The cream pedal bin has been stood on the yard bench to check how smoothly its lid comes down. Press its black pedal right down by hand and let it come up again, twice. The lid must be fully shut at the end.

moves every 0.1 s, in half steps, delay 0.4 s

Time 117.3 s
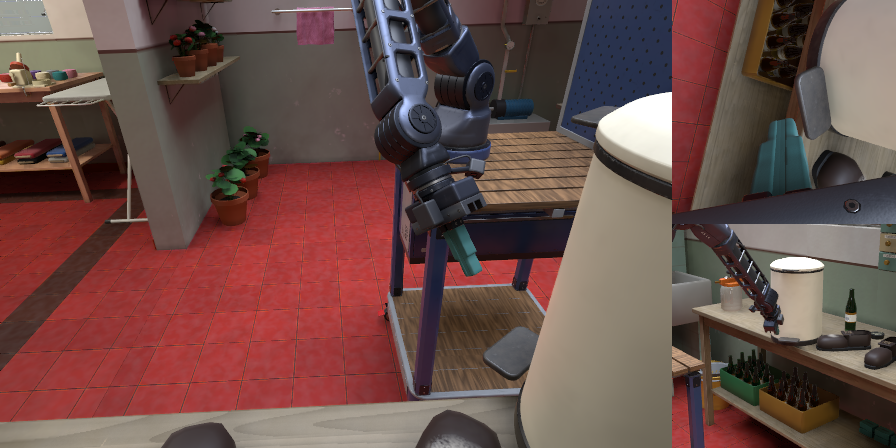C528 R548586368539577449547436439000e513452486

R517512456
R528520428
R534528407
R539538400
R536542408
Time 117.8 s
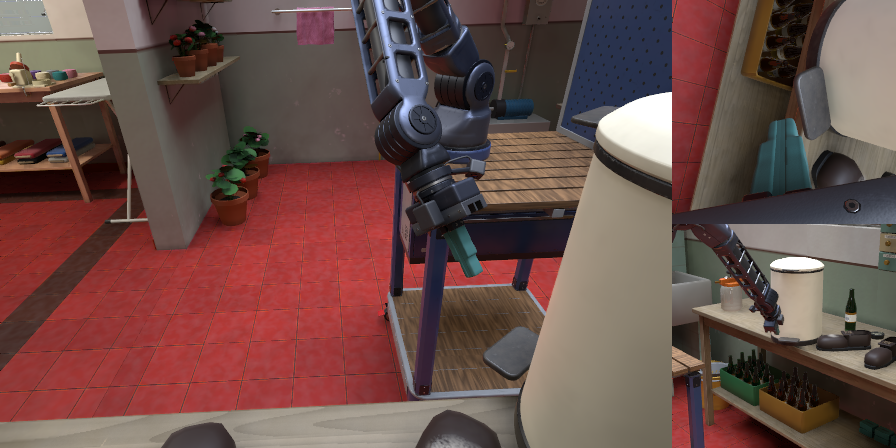C528 R548586367539577449547436439000e513453485

R527540432
R517534458
R507528481
R503526491
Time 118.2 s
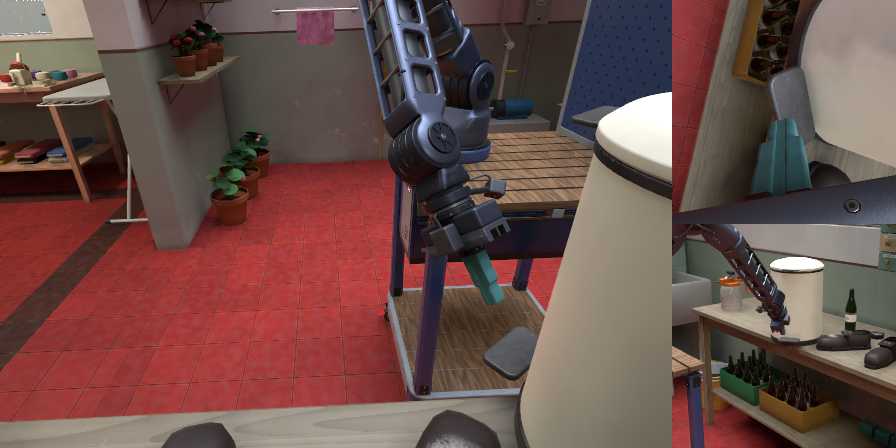C528 R553590354539577449547436439000e517458473

R500524498
R500524500
R500526500
R500532500
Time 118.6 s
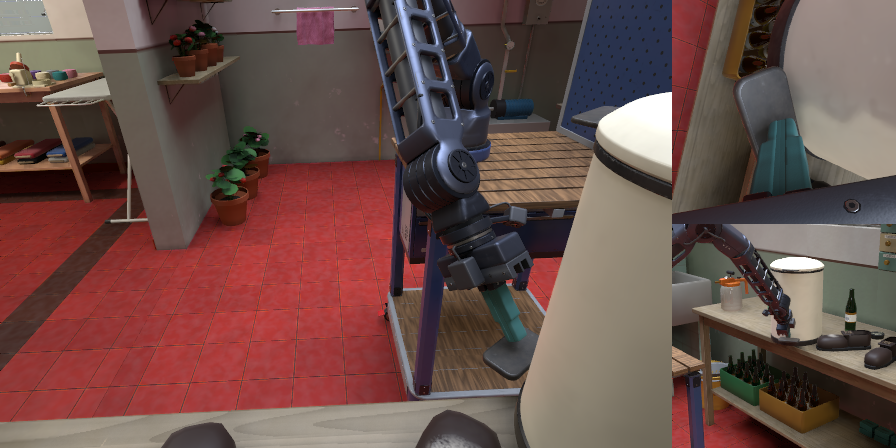C528 R557596345539577449547436439000e519465464

R500536500
R500538500
R500538500
R500538500
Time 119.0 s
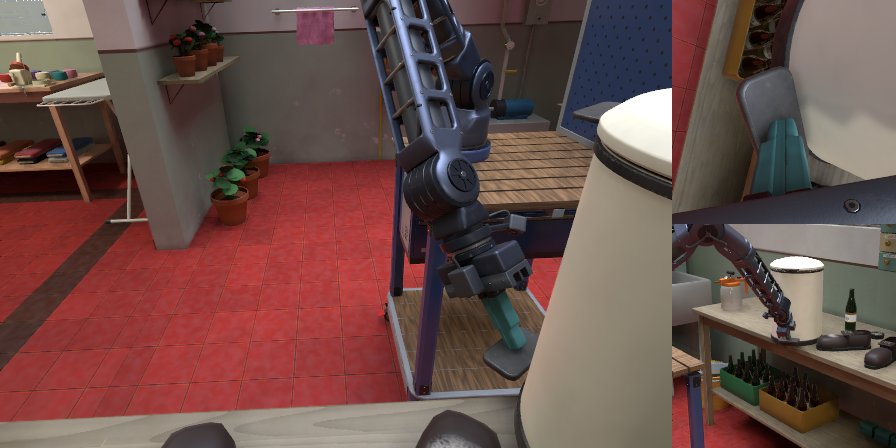C528 R557599345539576449547435440000e517467464

R500534500
R500530500
hold
hold
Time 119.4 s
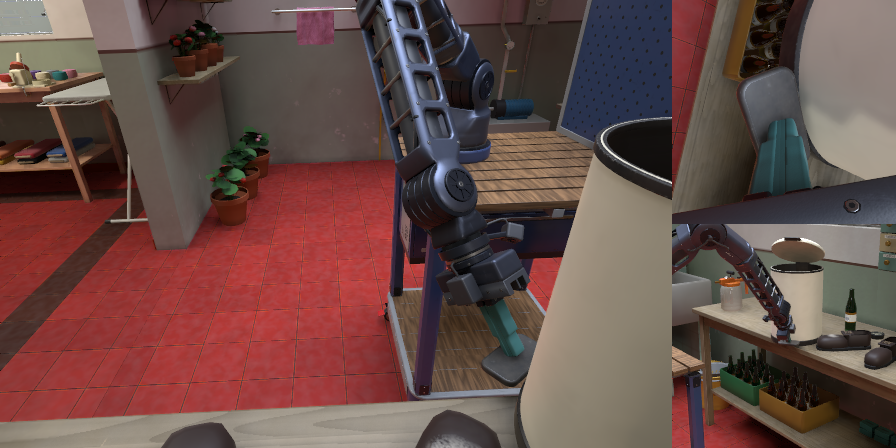C528 R557602345540576448547435440000e515470463

hold
hold
R498500502
R498490502
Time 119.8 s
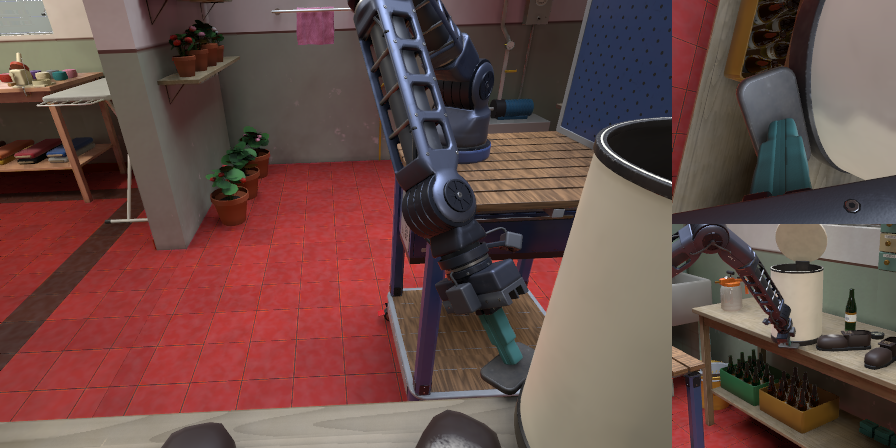C528 R557605345540576448547435440000e513472462

R498478502
R500468500
R502460500
R502462500
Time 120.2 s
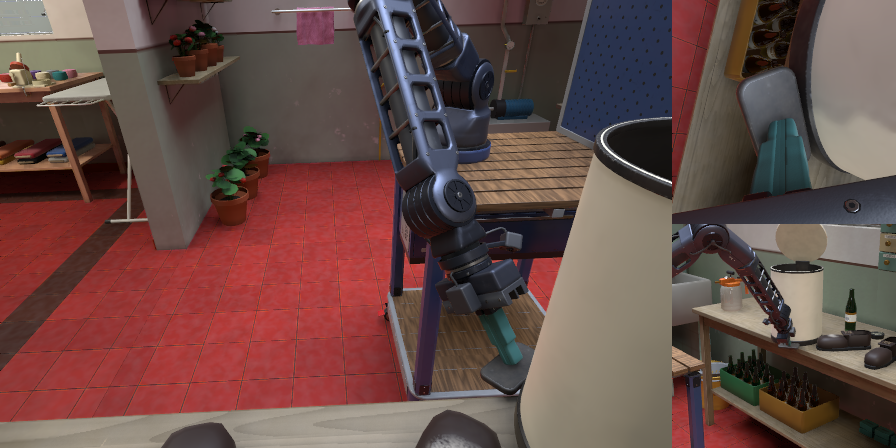C528 R557605345540576449547435440000e513472462

R500466500
R500474500
R500484500
hold
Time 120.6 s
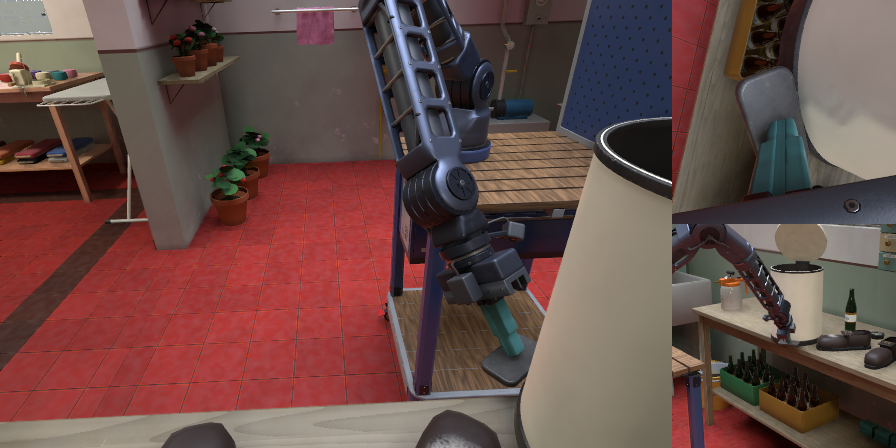C528 R557600345539576449547436440000e516469463

hold
hold
hold
hold
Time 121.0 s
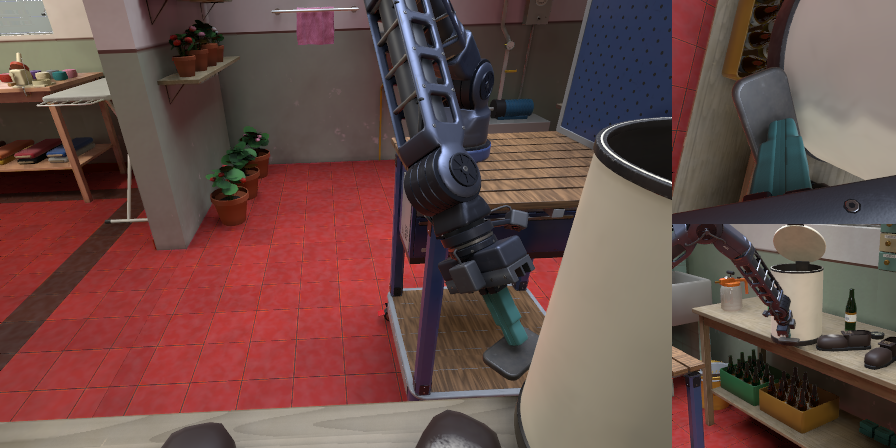C528 R557596345539577449547436440000e519465464

hold
hold
hold
R498508500
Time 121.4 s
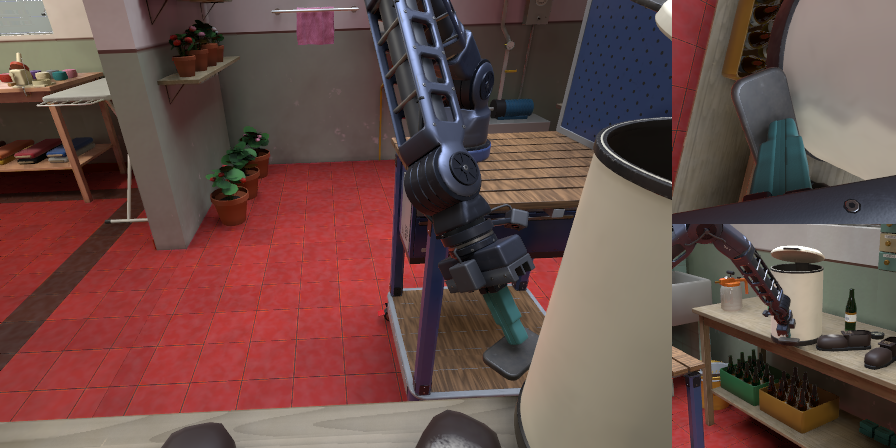C528 R557596345539577449547436439000e519465464

R500514500
R500522500
R500522500
R500524500
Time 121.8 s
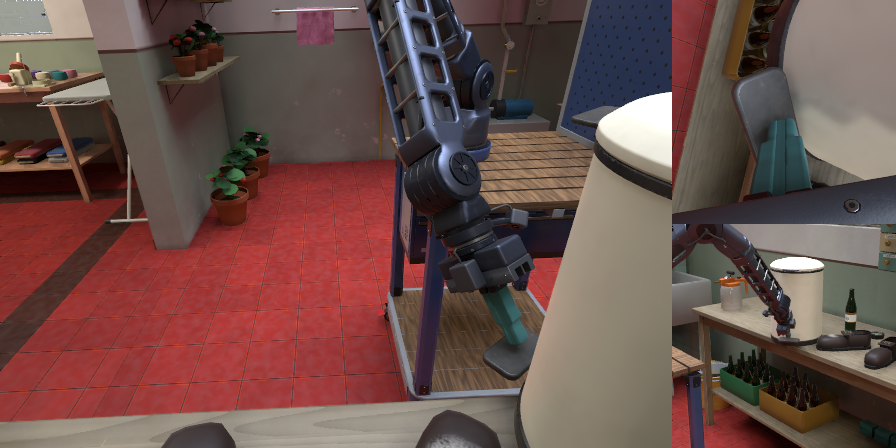C528 R557596345539577449547436439000e519465464

R500532500
R500536500
R500540500
R500538500
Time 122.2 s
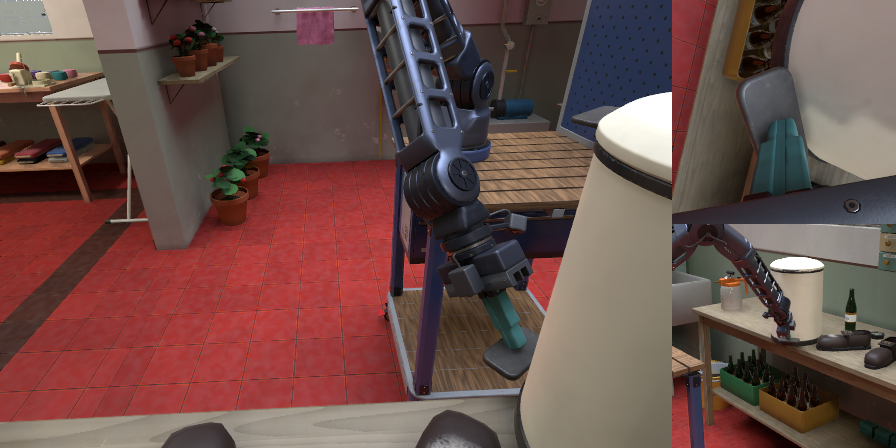C528 R557598345539576449547435440000e517466464

R500538500
R500536500
R500532500
hold
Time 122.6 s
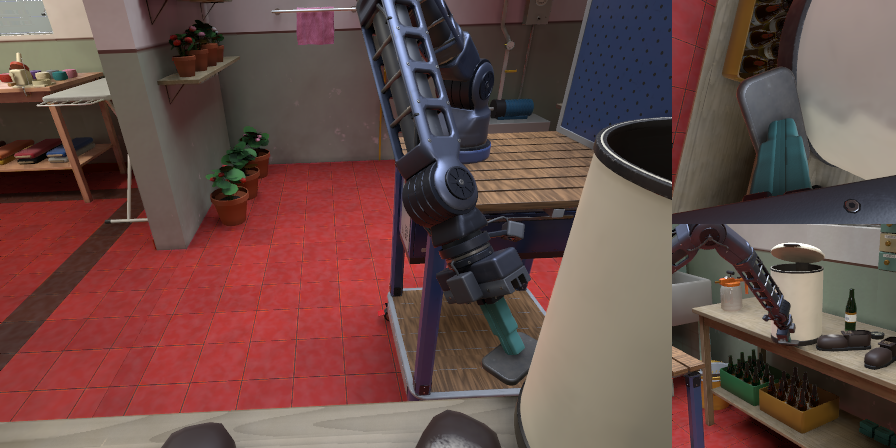C528 R557601345540576448547435440000e515469463

hold
hold
hold
R498500500
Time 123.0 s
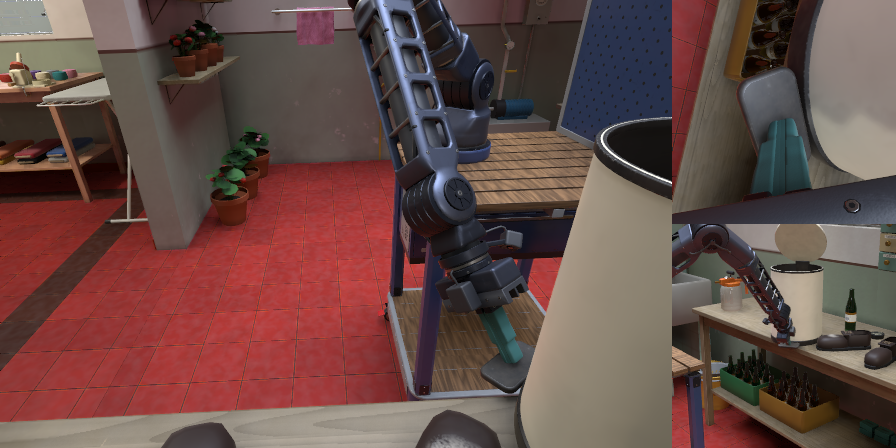C528 R557605345540576448547435440000e513472462

R498488500
R498476500
R498466500
R502458500
R502458502
